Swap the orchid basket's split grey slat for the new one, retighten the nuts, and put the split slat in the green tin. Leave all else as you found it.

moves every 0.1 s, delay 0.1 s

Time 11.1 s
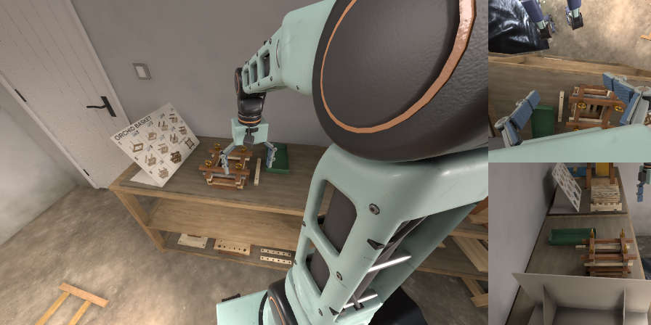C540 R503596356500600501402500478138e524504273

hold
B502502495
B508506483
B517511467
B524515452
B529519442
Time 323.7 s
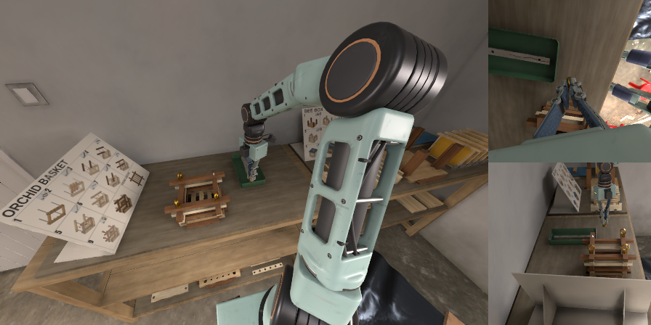C540 R504620375500600501569501428005e538513303

R442479507500451500500
R442486507500450500500
R446494506500453501500
R454500505500457501500
R470505503500466501500
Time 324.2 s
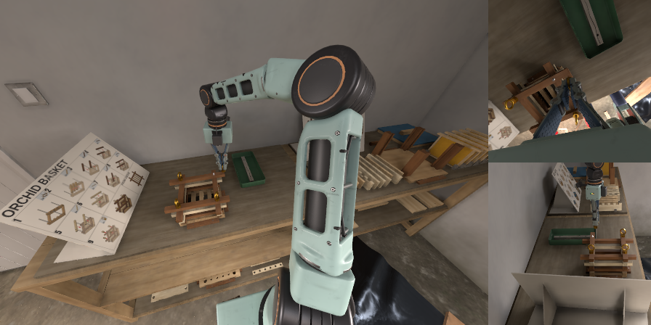C540 R474610378501600500600499509005e532520315

R485507501500478501500
R495505500501489501500
hold
R500500500
hold
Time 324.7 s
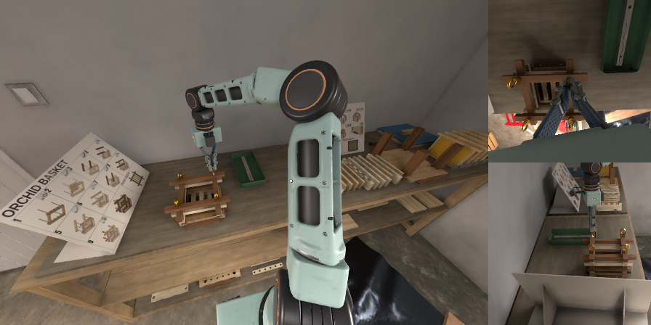C540 R465612379500600501589500545005e530525321

hold
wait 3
R501502500
R501505500
R501505500
R500504500
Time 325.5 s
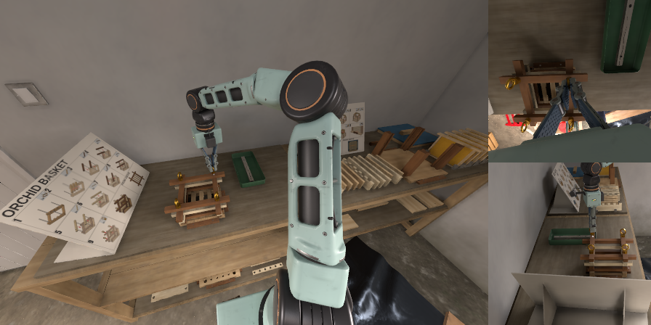C540 R466613379500600501589500545005e530525321

R500504500
R500504500
R499503500
hold
hold
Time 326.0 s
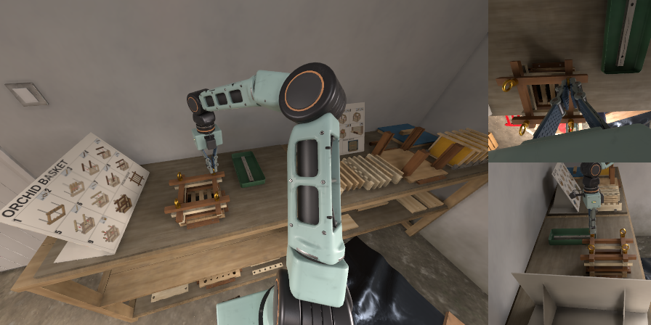C540 R466615379500600501589500545005e530526322

R500501500500524500500e497499498
R500502500500548500500
R500502500500557500500
R500502500500558500500
R500502500500558500500
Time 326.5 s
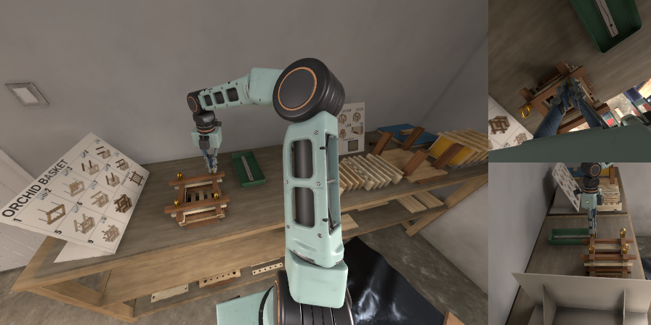C540 R465615379500600501598500478005e527524320

R501503500500557500500
R501503500500558500500
R501503499500558499500
R502503499500558499500
R502503499500557500500
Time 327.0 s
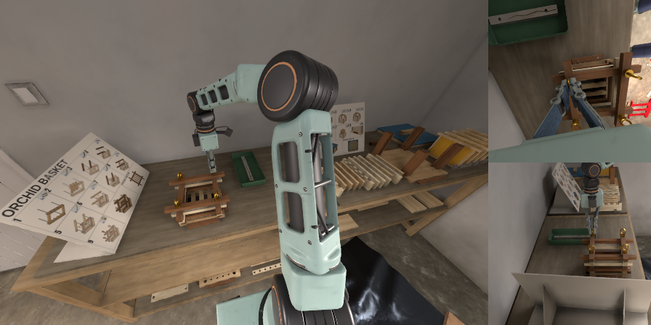C540 R465615379500600501525501403005e520520315

R502503499500557500500
R502503499499557500500
R502503499500558500500
R501503498500558500500
R501503498500558500500e493498496
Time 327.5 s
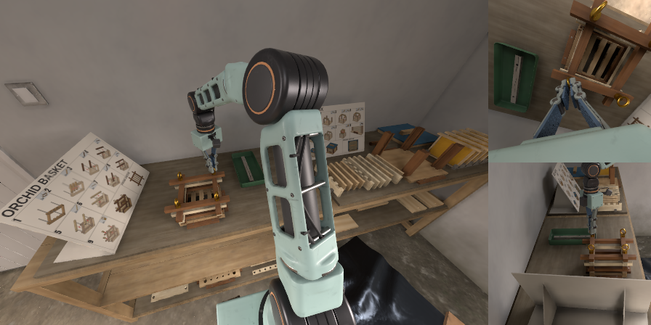C540 R465615379500600501425500434005e514518311

R501503498500557500500
R501503498500557500500
R501503498500558500500
R501503498500557500500
R500503498500557500500
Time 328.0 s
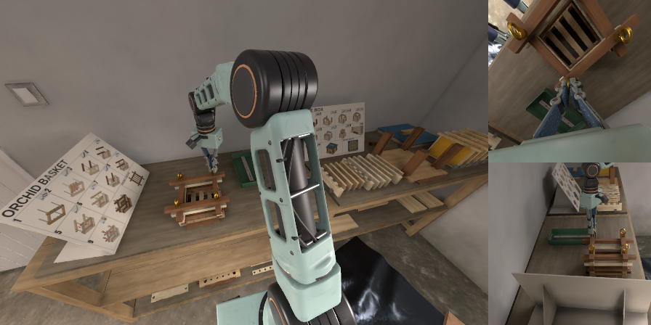C540 R466615379499600501407499535005e509518308

R500503498500558500500
R500503498500557500500
R500503498500557500500
R500503498500558500500
R499503499500557500500
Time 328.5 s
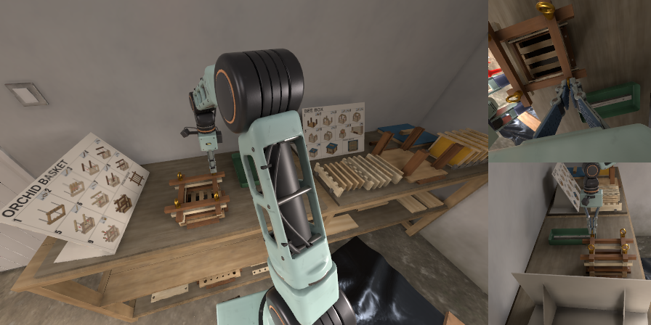C540 R466615379499600501489499599005e504517305

R499503499500553499536
R499503499500533499500
R500502500500512500500
hold
hold
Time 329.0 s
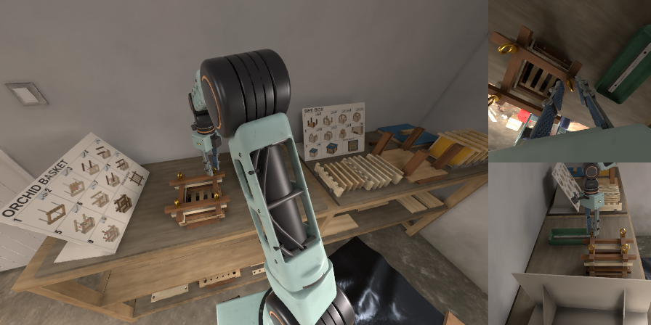C540 R466616379500600500550500587037e500518304

hold
R500500500500495500500
R500500500500475500500
R500500500500454500500
R500500500500444500500
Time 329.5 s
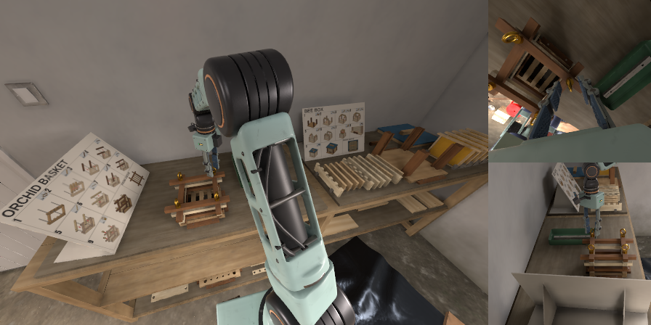C540 R466616379500600501525499597042e501518304

R500500500500442500500
R500500500500442500500e513500506
R500500499499442500500
R500500500499443500500
R500500500500443500500
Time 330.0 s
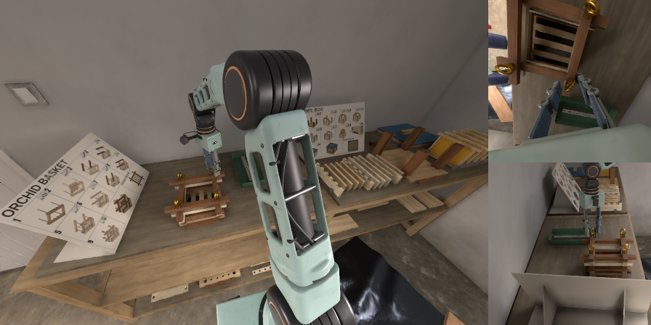C540 R465616379500600501425500566042e507518307

R500500500500442500500
R500500500500443500500
R500500500499443500500
R500500500499442500500
R500500500500442500500
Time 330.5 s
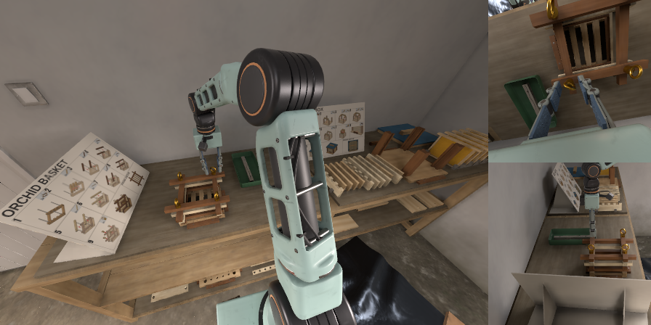C540 R466616379500600501407500462042e512518309

R499500500500442500500
R499500500500443500500
R500500500500443500500
R501500500500442500500
R500500500500442500500
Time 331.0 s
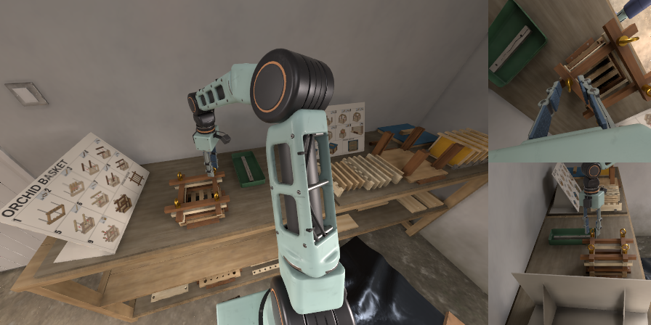C540 R465616379500600501492501400042e517519313

R500500500500442500500e513505510
R500500500500442500500
R500500500500442500500
R499500499500442500500
R500500500500442500500
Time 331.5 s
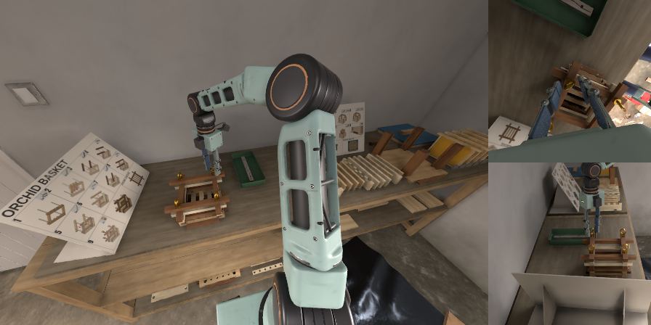C540 R465616379500600501586501449042e524522317

R500500500500442500500
R500500500500443500500
R500500500500447500460
R500500500500466500460
R500500500500489500460
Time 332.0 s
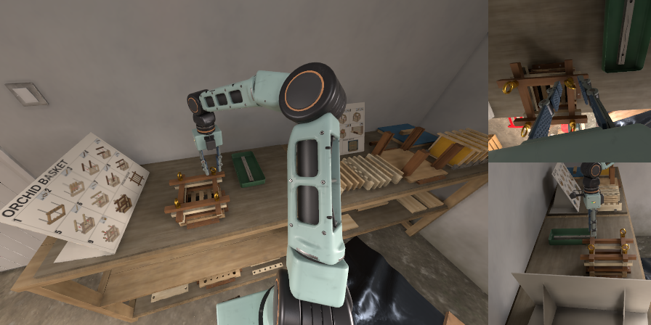C540 R466616379500600501588500547036e530526322

hold
hold
R499500500500500500500
hold
hold
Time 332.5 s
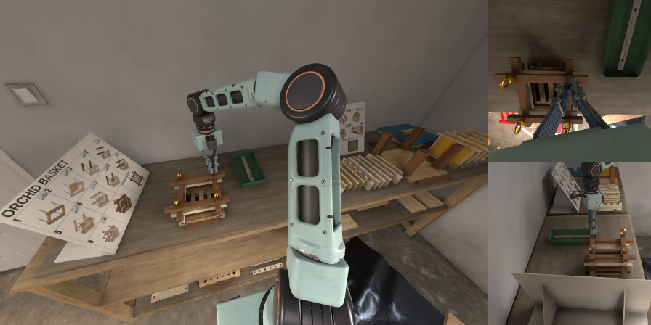C540 R466616379500600501586499551005e530526323

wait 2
R500500500500525500500
R500500500500549500500
R500500500500557500500
R500500500500557500500e489494492
R501500500500557500500
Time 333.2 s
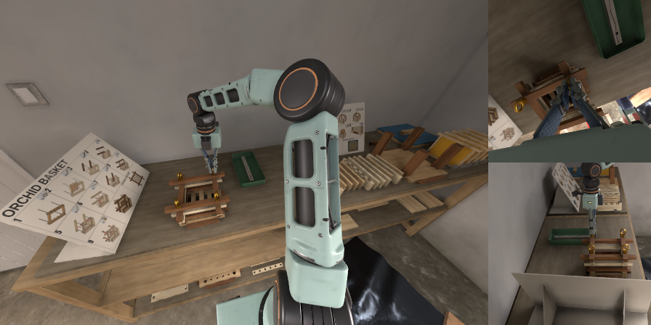C540 R465616379500600501600500494005e527523320

R501500500500558500500
R501500500500559500500
R501500500500558500500
R501500500500558500500
R501501499500558500500
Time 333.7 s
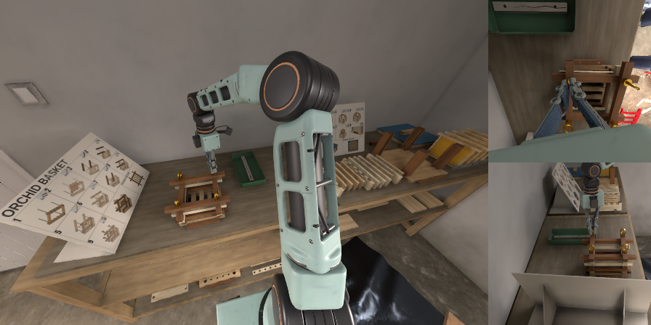C540 R465616379500600501540501408005e520520315

R501501499500557500500
R501501499500557500500
R502501499500558500500
R502501498500557500500
R501501498500557500500
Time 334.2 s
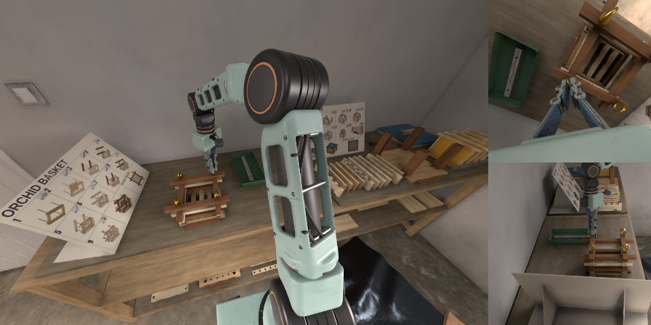C540 R465616379500600501435500424005e514519311

R501501498500558500500
R501501498500558500500e494498495
R501501498500559500500
R500501498500557500500
R500501498500557500500
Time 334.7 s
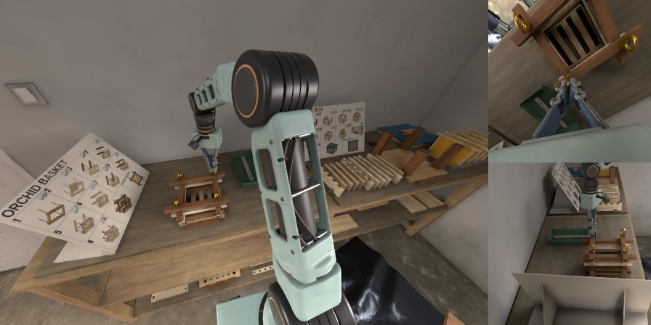C540 R466616379499600501403499524005e509518308

R500501498500558499500
R500501498500557499500
R499501498501558499500
R499501498501557499500
R499501499500557499500
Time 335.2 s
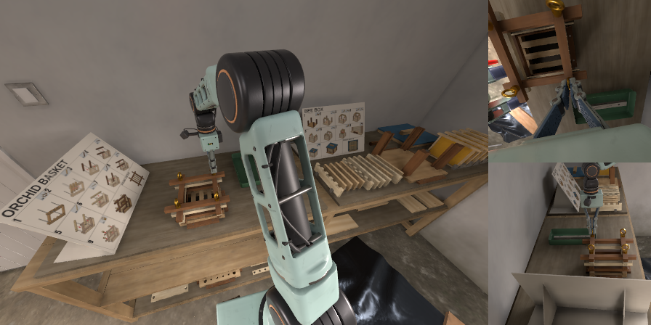C540 R466616379499600501478499598005e504518305

R499501499500554499536
R499500499501533499500
R499500500500512499500
R501500500500502500500
hold
